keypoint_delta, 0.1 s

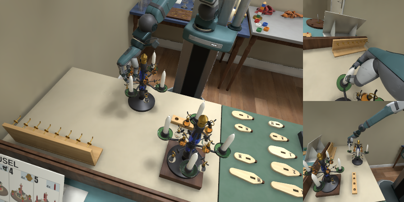R -50 546 623, 18 94 -30, -92 5 -38, 8, tips 15 29 125, 16 59 126, 6 45 63. Base. Camera 785, 6 73 68, 100 -8 0

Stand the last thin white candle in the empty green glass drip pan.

R500500500506499503494500497t500494499i499508499m500500501 B500500500
